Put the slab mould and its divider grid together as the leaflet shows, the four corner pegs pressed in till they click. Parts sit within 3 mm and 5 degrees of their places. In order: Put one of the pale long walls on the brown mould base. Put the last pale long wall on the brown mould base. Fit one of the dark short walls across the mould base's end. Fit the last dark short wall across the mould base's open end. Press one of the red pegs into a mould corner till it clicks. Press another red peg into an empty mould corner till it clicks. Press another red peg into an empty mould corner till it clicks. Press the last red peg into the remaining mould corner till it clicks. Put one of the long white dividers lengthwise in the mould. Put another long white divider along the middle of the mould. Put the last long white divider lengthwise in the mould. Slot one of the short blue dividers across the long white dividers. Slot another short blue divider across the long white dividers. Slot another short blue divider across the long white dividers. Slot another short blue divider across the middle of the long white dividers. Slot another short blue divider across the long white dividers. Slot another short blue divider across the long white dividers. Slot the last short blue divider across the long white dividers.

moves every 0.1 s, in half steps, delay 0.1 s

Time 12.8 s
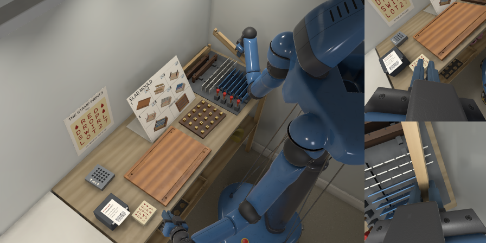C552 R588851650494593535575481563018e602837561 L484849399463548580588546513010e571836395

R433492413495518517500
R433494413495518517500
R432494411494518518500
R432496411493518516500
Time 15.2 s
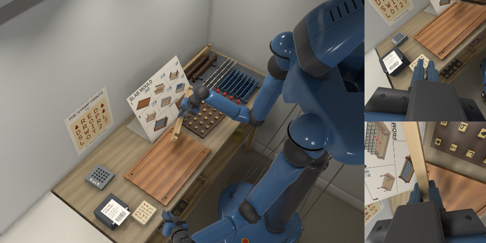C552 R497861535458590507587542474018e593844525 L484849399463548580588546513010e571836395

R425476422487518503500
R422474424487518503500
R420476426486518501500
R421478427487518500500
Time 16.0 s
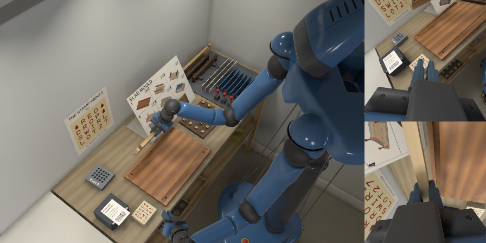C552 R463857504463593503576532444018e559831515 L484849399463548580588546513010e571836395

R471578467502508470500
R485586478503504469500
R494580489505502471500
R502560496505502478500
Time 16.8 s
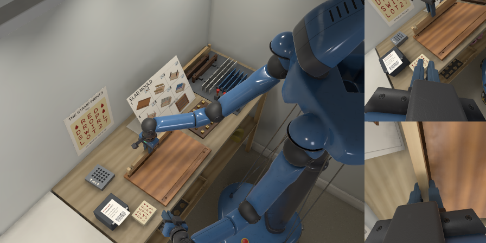C552 R459881499492599508580511441018e542816510 L484849399463548580588546513010e571836395

hold
R500504497502500499500
R501508494
R501508494
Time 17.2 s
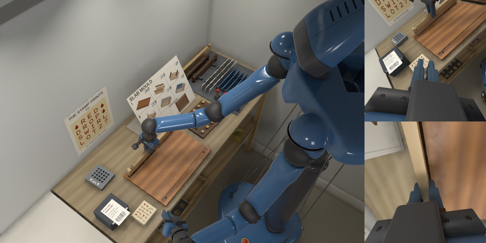C552 R459882498493599508580510441018e541815510 L484849399463548580588546513010e571836395

R499506496
R499504496
R499502496
R499502498500500500500
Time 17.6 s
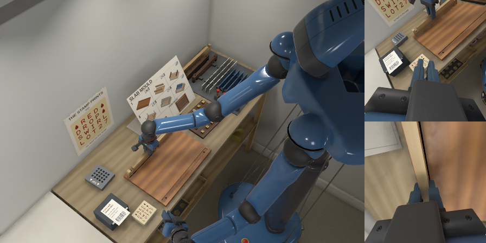C552 R459884497493599508580511441018e540814509 L484849399463548580588546513010e571836395

R500502500498500501500
hold
R503500500
R504500499
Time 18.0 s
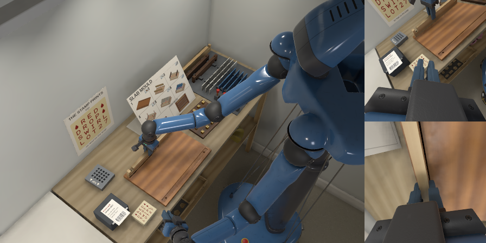C552 R459884497492599507580511441018e541815510 L484849399463548580588546513010e571836395

R506500498
R506500498499500498500
R504502499496500495500
R500502500495500494500
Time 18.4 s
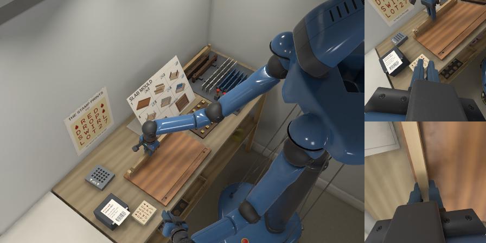C552 R459884497493600506580509441018e541815510 L484849399463548580588546513010e571836395

R500502500492500491500
R498504501492500491500
R498504501494500492500
R500502500496500495500
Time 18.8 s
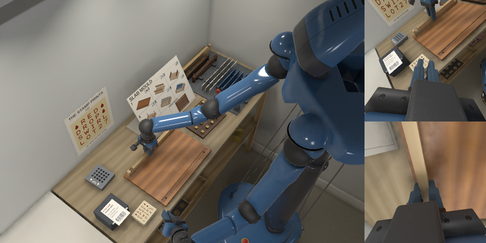C552 R459885497500600501580501441018e536809511 L484849399463548580588546513010e571836395

hold
hold
R500502500500500500512
hold
hold
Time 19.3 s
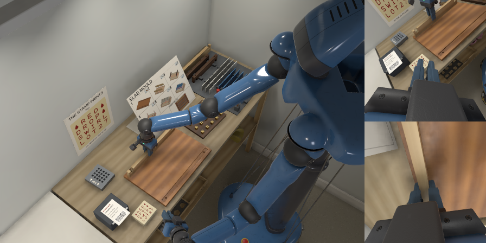C552 R459885497500600501580500441018e535808511 L484849399463548580588546513010e571836395

hold
R500496500
R500476500
R501456502
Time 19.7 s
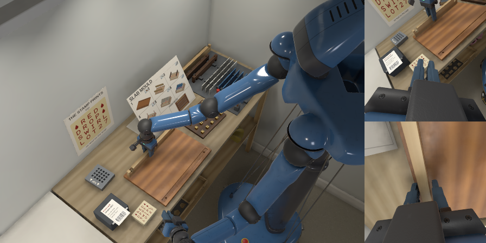C552 R459885497500600501580500441030e536809511 L484849399463548580588546513010e571836395

R503456500
R503468500
R500482500
hold
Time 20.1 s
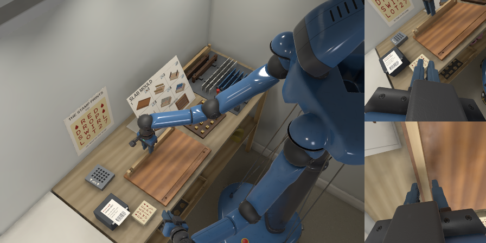C552 R459876497500600501580500441030e537811511 L484849399463548580588546513010e571836395

hold
hold
hold
B497495500
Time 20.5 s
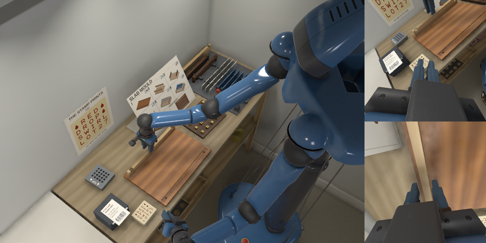C552 R459876497500600501580500441030e537811511 L484849399463548580588546513010e571836395

B491486500
B484477501
L506494511498500501500 B478470500
L508492509 B474464500
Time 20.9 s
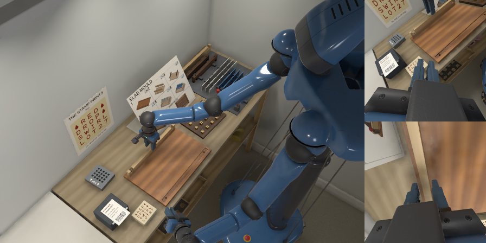C552 R465877505501600501580500441030e544811520 L490850407463548580588546513010e578836404

B473460500
B472459500
B473461500
B476465500
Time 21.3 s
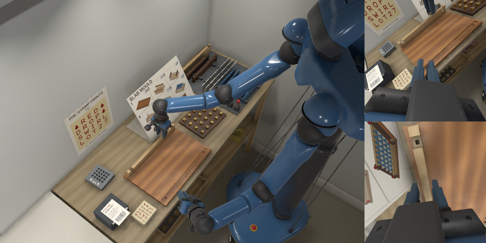C552 R479876524500600500580500441030e557811538 L504849426463548580588546513010e591836421

B480471500
B485479500
B492488500
R498502494500500500500
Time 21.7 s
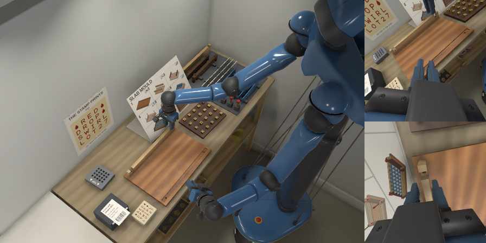C552 R486876534500600500580500441030e564811547 L511848436463548579588546513010e598836431

hold
hold
hold
hold
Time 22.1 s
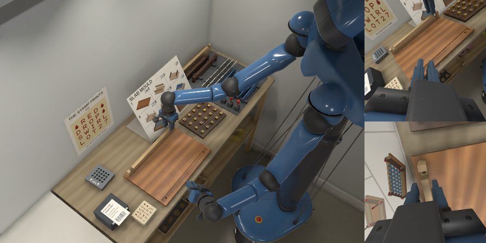C552 R485877533500600500580500441030e564811547 L510850434463548580588546513010e598836431

R504496505
hold
hold
hold
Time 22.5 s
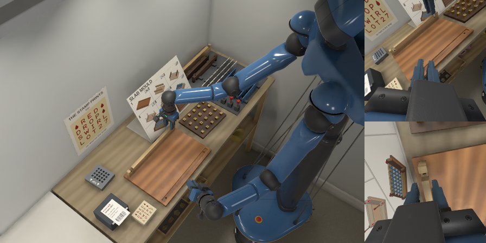C552 R486876534500600500580500441030e564811548 L511849435463548580588546513010e598836431

hold
R504496512500492503500 L499500498
R511492527499482506500 L499498498
R518492539498474507500 L497498497
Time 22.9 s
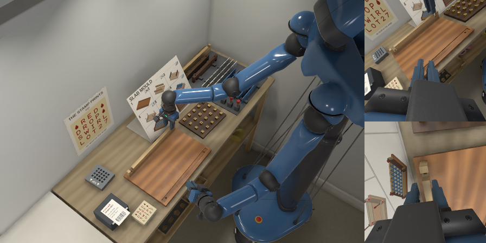C552 R486876536498600500584502446030e566815549 L510849434463548580588546513010e597836431

R519490546499468508500 L496498495
R520490548502466509500 L494500492498498501500
R520490551502466506500 L491500489
R523492551503464503500 L487500487
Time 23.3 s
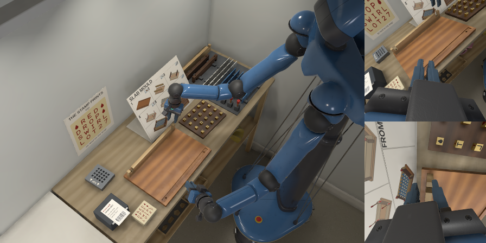C552 R490874545492600499594507466030e573822553 L509849433462548579588547513010e597835430

R523492551504464502500 L486500486
R521492552506464501500 L486500486500498500500
R521492552506464501500 L486500486498496501500
R524492552504464499500 L486500483
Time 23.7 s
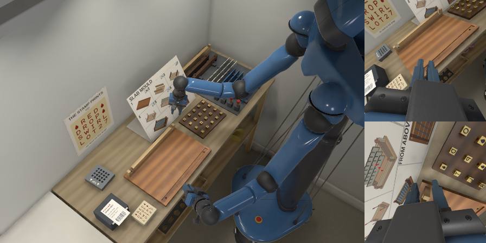C552 R496871558490600500600510497030e580828559 L505849430461548578587547514010e594833428

R526492551506464498500 L485500481
R523490551506464498500 L485498481498498501500
R524492552506464498500 L485498481
R521492552506464498500 L486500483
